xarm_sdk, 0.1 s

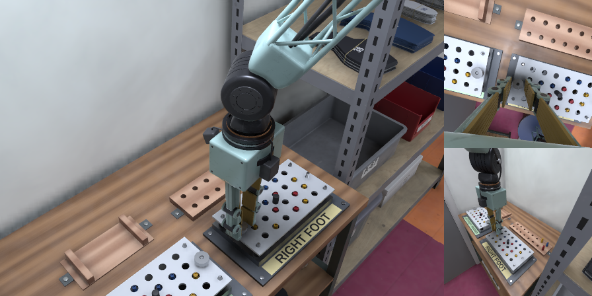R 629 582 933, 0 1 -100, 32 -95 -1, 37. Base. Camera 153 949 1688, 61 -41 -68, -54 -84 1
arm.set_servo_cartesian([628.5, 582.3, 933.3, -179.6, -0.1, 18.7])
arm.set_gripper_position(177)
base.move(0.0, 0.0, 0.0)

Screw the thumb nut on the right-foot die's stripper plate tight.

arm.set_servo_cartesian([628.3, 582.6, 933.4, -179.6, -0.1, 18.8])
arm.set_gripper_position(119)
base.move(-0.1, 0.0, 0.0)
